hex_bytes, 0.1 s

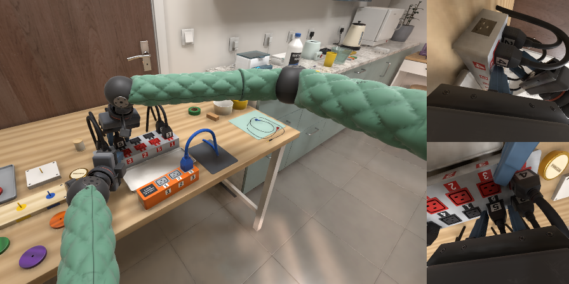R -308 435 598, -31 93 20, -77 -12 -63, 43. L -286 450 531, -6 23 97, -1 -97 23, 0. Camera 511, 2 59 81, 100 -4 0

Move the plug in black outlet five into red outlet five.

8078018038258017F29C38047FF7FA800801800FFF
